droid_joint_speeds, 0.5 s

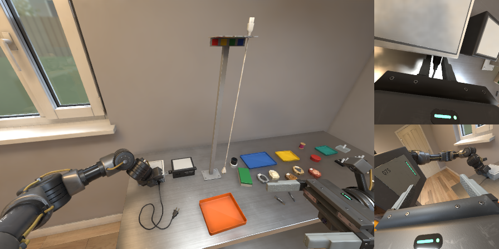R joints 31 46 0 137 -59 40 -83, 337 -156 1149, -17 98 -7, 96 16 -22, 110. L joints 55 41 -63 92 -61 -33 144, 614 258 792, 44 -19 -88, 34 -87 36, 26. Torso joints 716. Camera 139 16 1437, 85 16 -49, 18 -98 0

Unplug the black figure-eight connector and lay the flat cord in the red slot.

[0.00, 0.00, 0.00, 0.00, 0.00, 0.00, 0.00, 0.00, 0.00, 0.00, 0.00, 0.00, 0.00, 0.00, 0.00, 1.00, 0.000]
